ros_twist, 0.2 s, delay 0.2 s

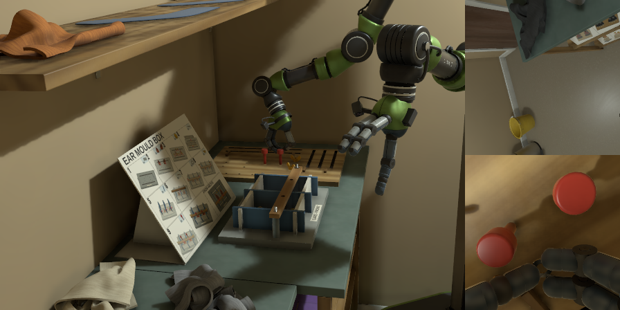R 453 -431 46, 3 -1 -100, 44 -90 2, 1, tips 0 -11 130, 12 8 131, -12 7 131. L 684 496 325, 66 30 -69, -63 -29 -72, 126, tips 0 75 145, 12 -74 147, -12 -74 147. Base. Camera 1221 1358 690, -30 -90 -31, -94 33 -5

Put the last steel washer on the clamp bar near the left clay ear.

right_twist: {linear: {x: 0.059, y: 0.127, z: 0.080}, angular: {x: 0.09, y: -0.05, z: -0.44}}
right_gripper: {position: 0.000}
right_thumb: {thumb_x: 0.000, thumb_y: 0.000, thumb_z: 0.000}
right_index: {index_x: 0.000, index_y: 0.000, index_z: 0.000}
right_middle: {middle_x: 0.000, middle_y: 0.000, middle_z: 0.000}
left_twist: {linear: {x: -0.001, y: 0.002, z: 0.000}, angular: {x: 0.00, y: 0.00, z: 0.00}}
left_gripper: {position: 0.126}
left_thumb: {thumb_x: 0.000, thumb_y: 0.000, thumb_z: 0.000}
left_index: {index_x: 0.000, index_y: 0.000, index_z: 0.000}
left_middle: {middle_x: 0.000, middle_y: 0.000, middle_z: 0.000}
cmd_vel: {linear: {x: 0.000, y: 0.000}, angular: {z: 0.00}}
